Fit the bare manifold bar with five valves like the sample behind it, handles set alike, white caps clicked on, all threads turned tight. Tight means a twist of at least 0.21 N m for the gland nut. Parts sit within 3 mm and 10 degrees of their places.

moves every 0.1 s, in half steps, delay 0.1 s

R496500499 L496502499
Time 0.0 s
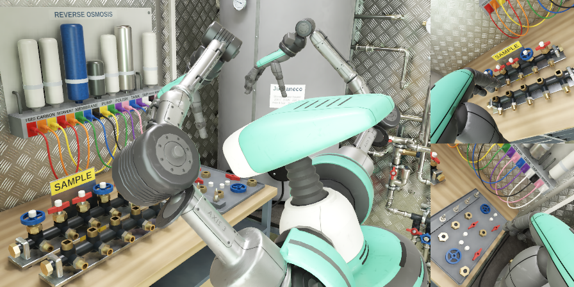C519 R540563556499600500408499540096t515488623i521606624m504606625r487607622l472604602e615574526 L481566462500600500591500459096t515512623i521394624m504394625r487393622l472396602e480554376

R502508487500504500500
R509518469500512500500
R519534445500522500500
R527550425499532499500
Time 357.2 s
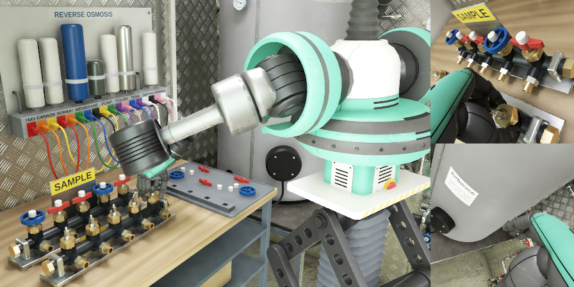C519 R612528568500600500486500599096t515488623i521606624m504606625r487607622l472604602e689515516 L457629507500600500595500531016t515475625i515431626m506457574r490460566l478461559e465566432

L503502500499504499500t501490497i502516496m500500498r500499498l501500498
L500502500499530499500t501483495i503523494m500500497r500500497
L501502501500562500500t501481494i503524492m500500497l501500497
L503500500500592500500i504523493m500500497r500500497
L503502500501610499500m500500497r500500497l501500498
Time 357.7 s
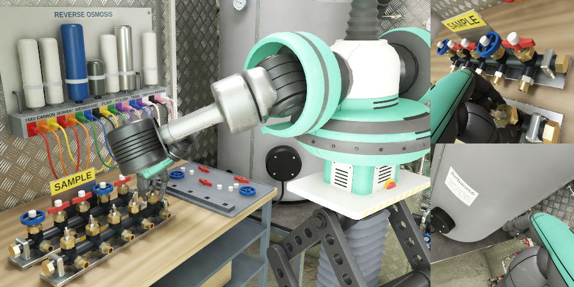C519 R612528568500600500486500599096t515488623i521606624m504606625r487607622l472604602e688515516 L457629507500600500599500512014t515474624i515434626m506456571r491460564l479461557e464564428

L503502500500620497500m500500497r500500497l500500498
L503502500500620497500t501481495m500500497r500500497l500500498
L503502500501612499500
L504502499501602499500t502481495m500500497r499499497l500499498e505456462
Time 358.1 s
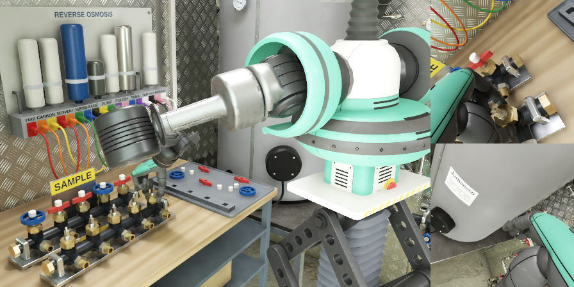C519 R612528568500600500486500599096t515488623i521606624m504606625r487607622l472604602e689515516 L457629507500600499578500437014t515474624i516434626m506456567r491460560l479461554e464553411

L503502500500590497500
L501502499500578497500m500500497l500499498
L501502499501570499500
L501502499501566499500t503480494m500499498r500499499l500499499
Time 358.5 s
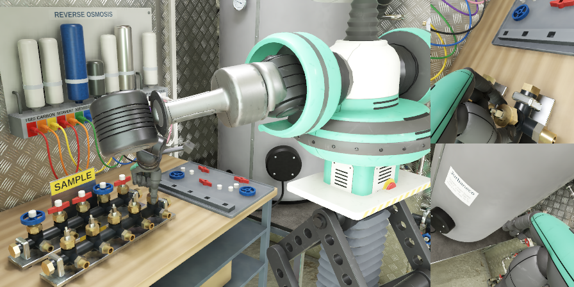C519 R612528568500600500486500599096t515488623i521606624m504606625r487607622l472604602e688515517 L457629507500600499530499405014t514474624i516434626m506456565r490459558l479460552e464547406

L501502499499566499500
L501502499499570499500
L501500499499576499500r500498499
L501500499500590497500
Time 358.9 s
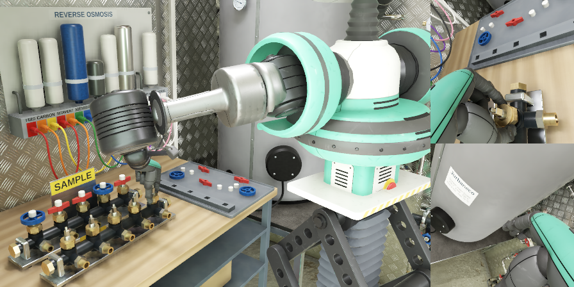C519 R612528568500600500486500599096t515488623i521606624m504606625r487607622l472604602e688515517 L457629507499600500478499402015t515474624i516434626m506455562r490459557l478459551e463547408

L501500499499608499500e485526573
L503500500500618500500t503483496i502519494l500499500
L501500501500622500500t503482495i502521493
L500500500499622499500t502483495i502519494
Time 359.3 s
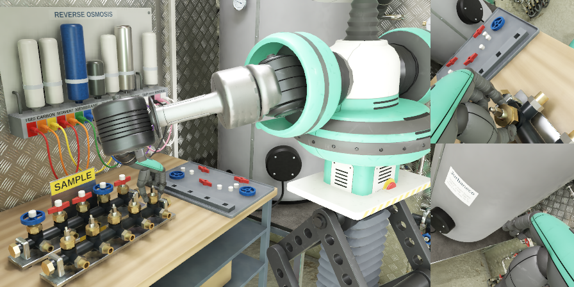C519 R612528568500600500486500599096t515488623i521606624m504606625r487607622l472604602e689515516 L457629507499600500420500440015t516475624i516434626m506455562r490457556l478458551e461552421

L500500500499624501500t501480494i503520493e503514612
L500500500499624501500t501479494i504521493e506498606
L500500500499622501500t500480494
L499500499499622501500
